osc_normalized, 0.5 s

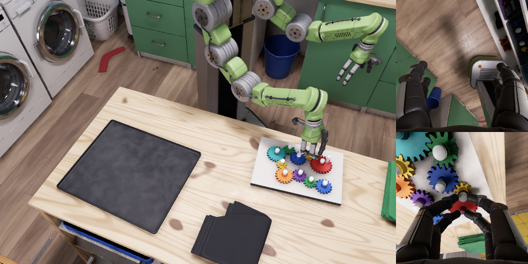R 605 -75 66, 25 6 -97, -23 97 0, 15, tips 18 -13 147, 18 18 147, -18 12 145, -18 -11 146. L 397 351 97, 0 0 -100, 0 -100 0, 126, tips 18 74 147, 18 -74 147, -18 -74 147, -18 74 147. Base. Camera 1037 -808 1148, -55 30 -78, 52 85 -4

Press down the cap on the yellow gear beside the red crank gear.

[0.000, 0.000, 0.000, 0.000, 0.000, 0.000, 0.64, 0.000, -0.039, 0.001, 0.000, 0.007, 0.001, 0.000, 0.029, 0.006, 0.000, -0.038, 0.006, 0.000, 0.000, 0.000, 0.000, 0.000, 0.000, -1.00, 0.000, 0.000, 0.000, 0.000, 0.000, 0.000, 0.000, 0.000, 0.000, 0.000, 0.000, 0.000, 0.000, 0.000, 0.000]
